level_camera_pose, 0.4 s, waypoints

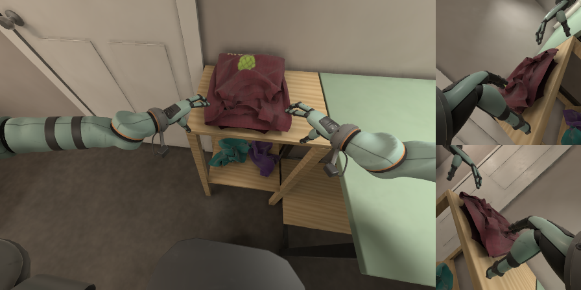R 211 404 314, -29 82 49, -42 -57 70, 81, tips 13 -11 103, 18 89 104, 4 89 105. L -76 404 355, 42 82 39, -59 57 -56, 81, tips 13 11 103, 18 -89 104, 3 -89 105. Base. Camera 477, -3 85 53, 100 3 0
R553601328471582549458443570081t500500500i500500500m500500500 L481601339542582539441557444081t500500500i500500500m500500500 B500500500

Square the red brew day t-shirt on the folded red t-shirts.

R551590327493598518461481590081m500501500 L482589337513598515438519424080i500500501
